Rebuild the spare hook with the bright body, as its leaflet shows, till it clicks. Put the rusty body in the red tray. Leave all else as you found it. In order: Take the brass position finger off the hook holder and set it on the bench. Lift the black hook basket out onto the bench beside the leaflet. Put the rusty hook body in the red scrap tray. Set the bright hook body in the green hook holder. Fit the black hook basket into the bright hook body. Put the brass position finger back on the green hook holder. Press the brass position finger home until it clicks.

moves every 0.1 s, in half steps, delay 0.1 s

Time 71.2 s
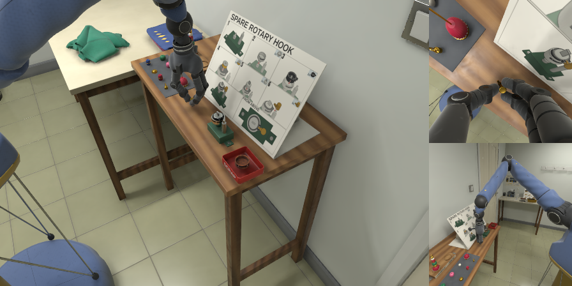C545 R473672479502600500592498461002t500487677i515511678m485511678e482518395

R541436438498484499500
R551450428498480499500
R555458420498480499500e476480420
R556468414496484498500
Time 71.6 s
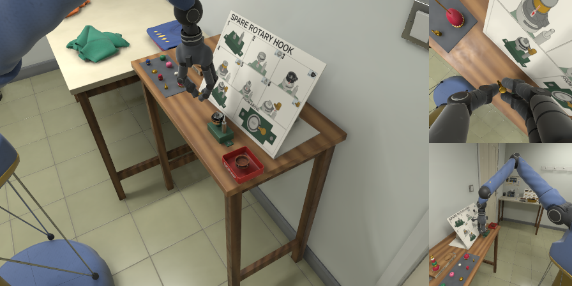C545 R483660466503600500596498472002t500487677i515511678m485511678e478512377

R555478411496488498500
R552494414
R546504420
R534506439
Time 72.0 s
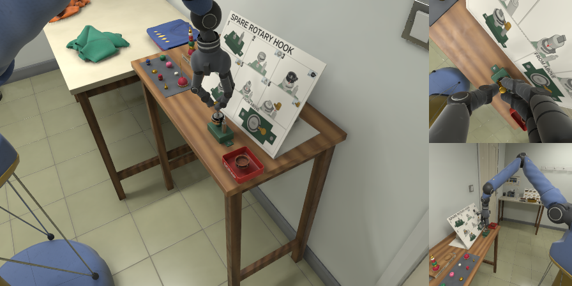C545 R495657448503600500598497479002t500487677i515511678m485511678e473509360

R521504459499500497500
R508500480
hold
hold
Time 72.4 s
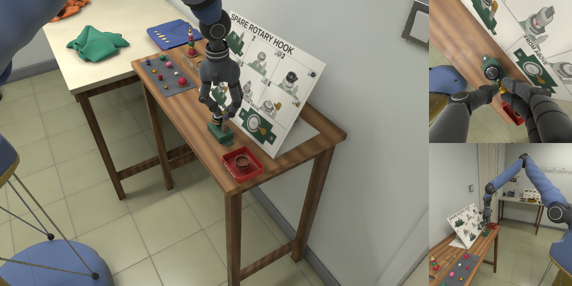C545 R499658441503600500598497479002t500487677i515511678m485511678e471509353

R498496499
hold
hold
R495504497500496500500
R493510496500492500500
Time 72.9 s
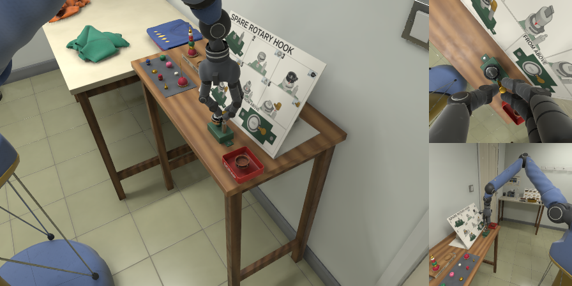C545 R499658441504600499598496479002t500487677i515511678m485511678e471509354

R493512496
R496510498
R496510498
R496508498
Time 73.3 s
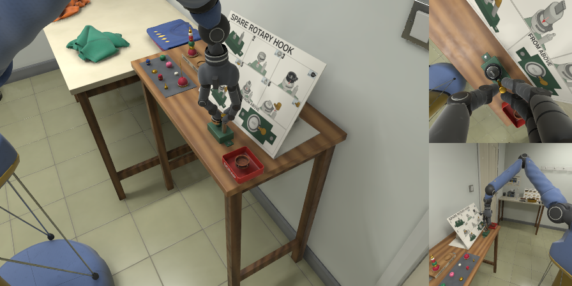C545 R499661441504600499598496483002t500487677i515511678m485511678e472510354

R496508500
R497508501
R498504499
hold
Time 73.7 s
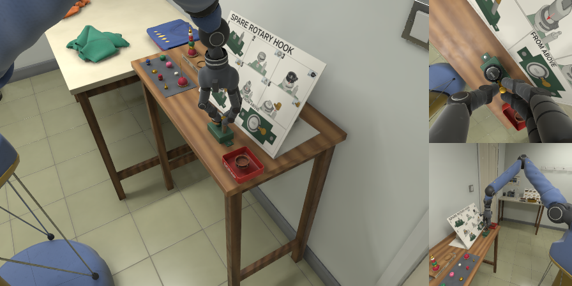C545 R499663441504600499598496483002t500487677i515511678m485511678e473512355

hold
hold
Rt500504499i500497499m500497499
Rt500500499i500501499m500501499
Rt500495500i500506500m500505500
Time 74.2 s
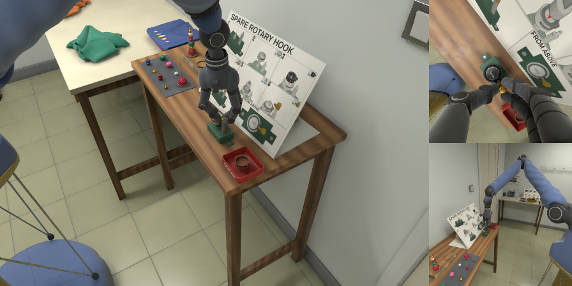C545 R499664441504600499598496483003t500487677i515511678m485512678e473512355

Rt500494500i500507500m500507500
Rt500494500i500507500m500506500
Rt500497500i500504500
Ri500501500m500501500
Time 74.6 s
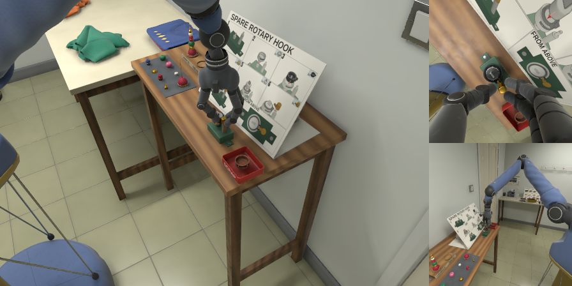C545 R499664441504600499598496483016t500480677i515518678m485518678e473512355

hold
R496492498500498500500
R498482499500496500500
R498476499500490500500
R497480501501484503500
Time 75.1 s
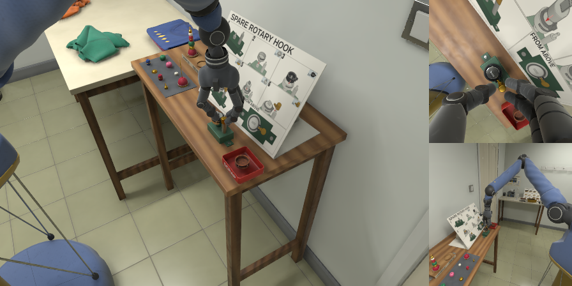C545 R499662441504600499599496485017t500480677i515519678m485519678e472511354

R498486499501486503500
hold
R498496499
hold
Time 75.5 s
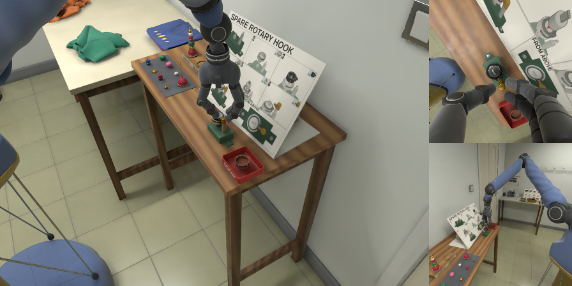C545 R499660441502600500600498493017t500480677i515519678m485519678e471509354

hold
Rt500505500i500496500m500495500
hold
Rt500505500i500496500m500495500
Rt500505500i500496500m500495500
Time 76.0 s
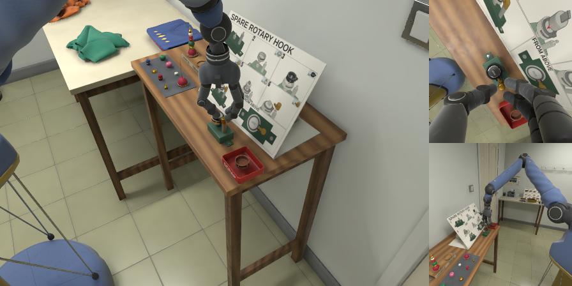C545 R499660441502600500600498493010t500483677i515516678m485515678e471509354

Rt500505500i500496500m500495500
Rt500505500i500496500m500495500
Rt500504500i500496500m500495500
Rt500503500i500496500
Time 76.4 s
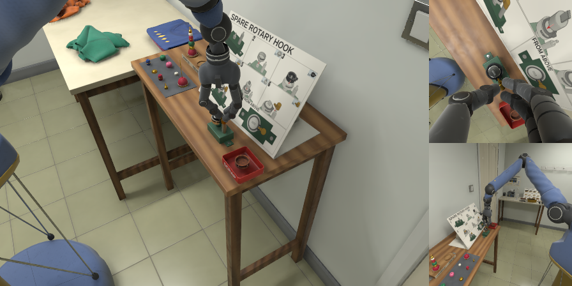C545 R499660441502600500600498493000t500489677i515512678m485510678e471509354

R498500499t500502499i500499499m500498499
R498508499t500511495i500492497m500491496
R498512499t500521489i500485493m500484492
R498512499t500527484i500480490m500478489
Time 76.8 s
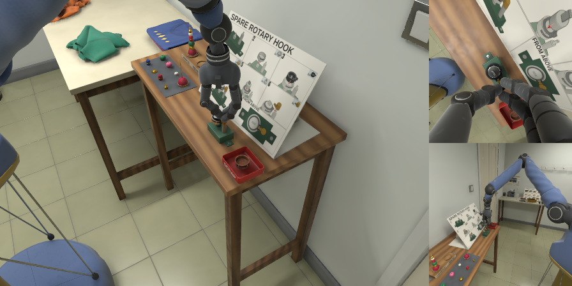C545 R499661441502600500600498493000t500493676i515508677m485506677e471510354

R501514498t500525485
R505518498m500481490
R505518498
hold
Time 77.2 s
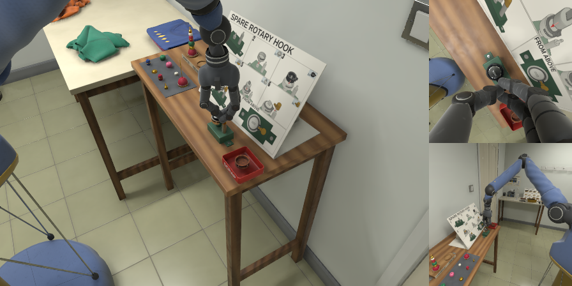C545 R498661441502600500600498493000t500496674i515504676m485503676e472511354

R505518498
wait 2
R505514498t500520488i500486493m500485492
R505510498t500507496i500497498m500497497
R503506499t500491501i500510501m500511501
R501500498t500486503i500515503m500516503
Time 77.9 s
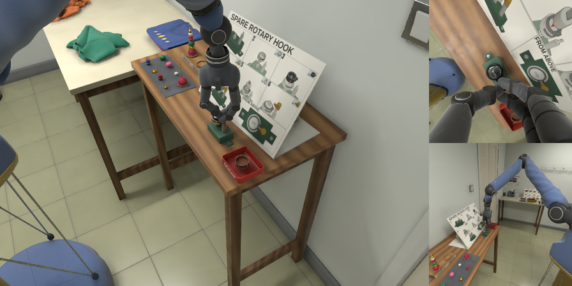C545 R499662441502600500600498493000t500494674i515504675m485503676e472511354

R498494499t500484504i500513503m500514503
R494490499t500485504
R491486500t500493501
R494486499t500501500
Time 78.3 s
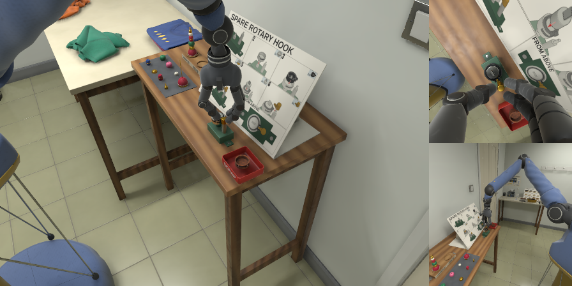C545 R500661441502600500600498492017t500479677i515517678m485518678e472510354

R496490498
hold
hold
hold
hold
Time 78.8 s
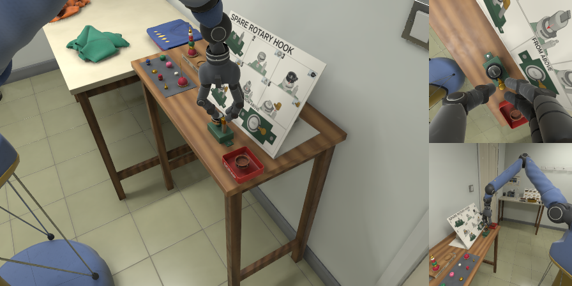C545 R499660441502600500600498493016t500480677i515518678m485518678e471509354

R496504500
R496512500
R496518500
R496516498
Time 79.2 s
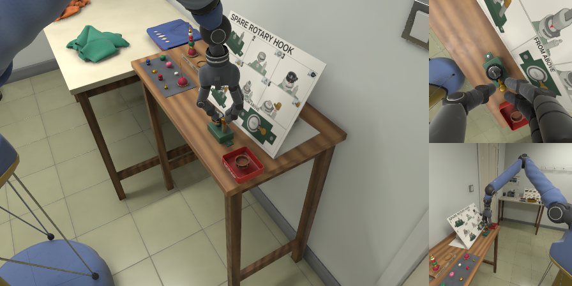C545 R499662441502600500600498493016t500480677i515518678m485518678e472510354

R496510498
hold
hold
hold
Rt500506500i500495500m500495500
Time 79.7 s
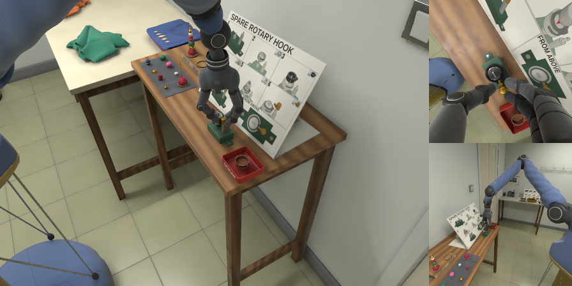C545 R498664441502600500600498493016t500480677i515518678m485518678e473512355

hold
Rt500506500i500495500m500495500
Rt500506500i500495500m500500499
Rt500506500i500495500
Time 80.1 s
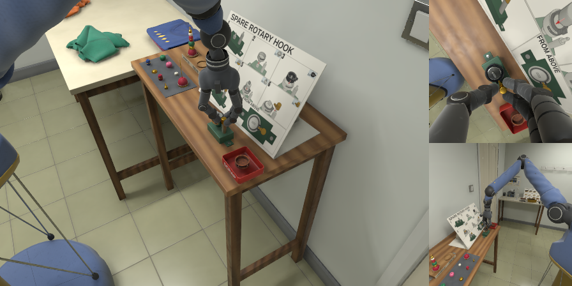C545 R499664441502600500600498493006t500486677i515513678m485515679e473512355

Rt500502499i500499499m500497499
Rt500503498i500498499m500494499
Rt500502498
Rt500504498i500497499
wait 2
R498494499
R498492499
R497490501
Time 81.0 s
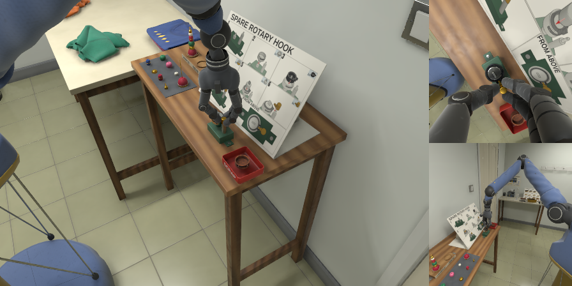C545 R499664441502600500600498493003t500487677i515512678m485514678e473512355

R497488501
hold
hold
hold
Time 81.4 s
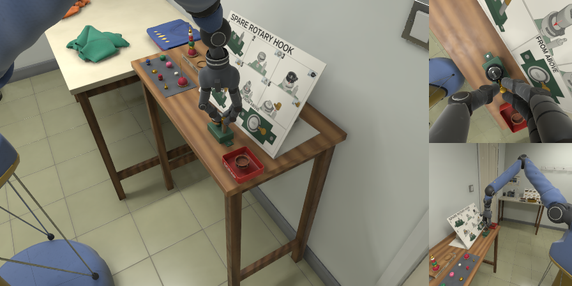C545 R499663441502600500600498493003t500488677i515511678m485514679e473511354

Rt500503499i500499500m500497499
Rt500501500i500499500m500499500
Rt500499500i500501500m500501500
Rt500498500i500503500m500502500
Rt500497500i500504500m500503500
Rt500496500i500505500m500504500
Rt500495500i500505500m500505499
Ri500504500m500503499
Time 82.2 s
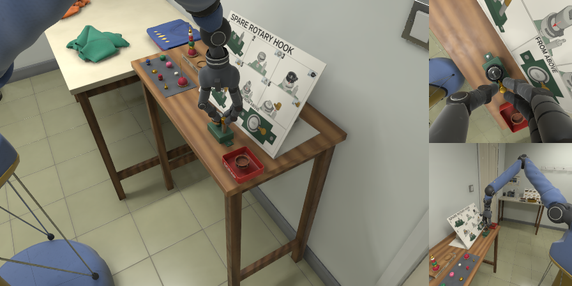C545 R499663441502600500600498493010t500484677i515514678m485518679e473511354

Rm500499499
Rm500498500
hold
hold
R496482498t500492500i500508500m500507500
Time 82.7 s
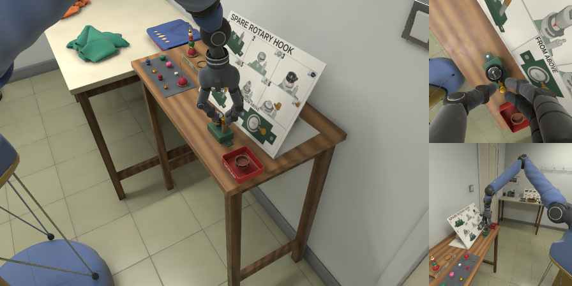C545 R499663441502600500600498493016t500480677i515518678m485519678e473511354

R496466498t500483500i500517500m500516500
R492442503t500482500i500518500m500518500
R486426510502500496500
R475416521507500486500
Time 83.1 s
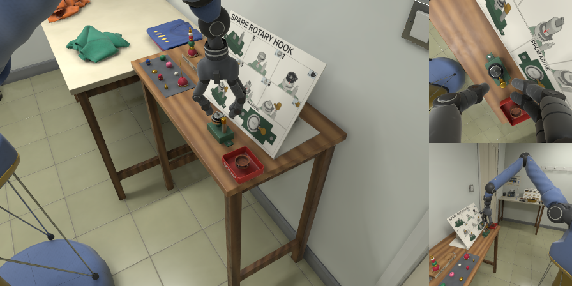C545 R498654441503600500600497493048t500464677i515534678m485534678e469508353

R462414530512500477500
R456418536514500473500
R459428535513500475500e473486470
R470448527511500483500e498516465
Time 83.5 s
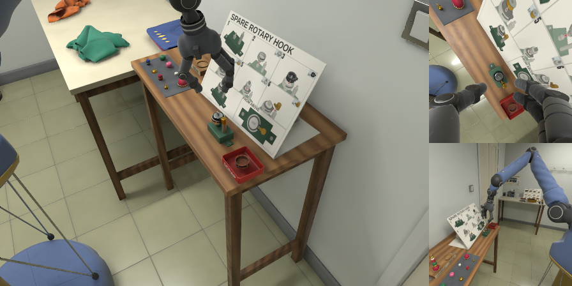C545 R491637448519598509598482492055t500461677i515538678m485538678e459498347

R480468517508498489500e508520472
R491484509e506510488
hold
R496496500
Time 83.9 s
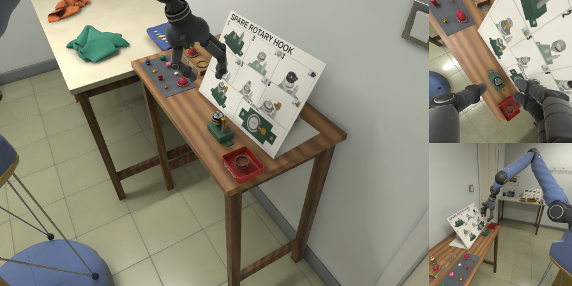C545 R488632452526596514596475491055t500461677i515538678m485538678e458499343

hold
hold
hold
hold
R499498497
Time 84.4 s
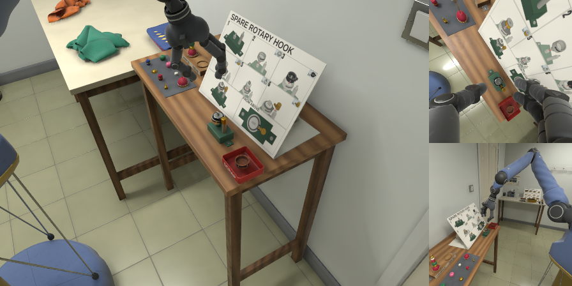C545 R488631452526596513596475491055t500461677i515538678m485538678e458499343

hold
hold
hold
hold
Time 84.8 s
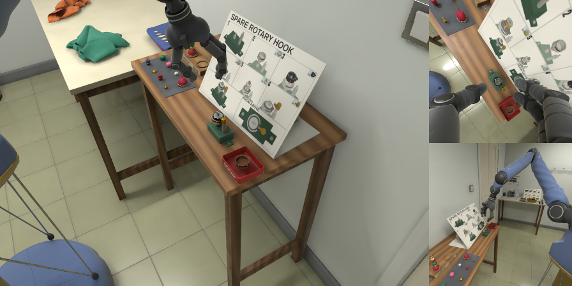C545 R488632451526596513596475491055t500461677i515538678m485538678e458499343

hold
hold
hold
hold
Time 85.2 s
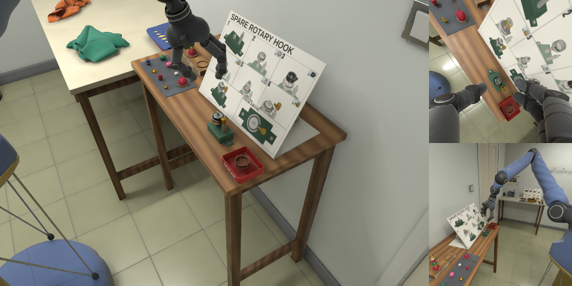C545 R488632451526596513596475491055t500461677i515538678m485538678e458499343

hold
hold
hold
hold
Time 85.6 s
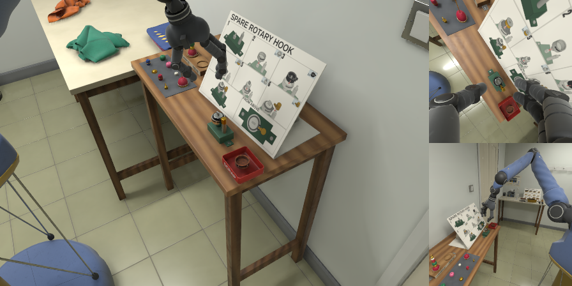C545 R488632451526596513596475491055t500461677i515538678m485538678e458499343

done
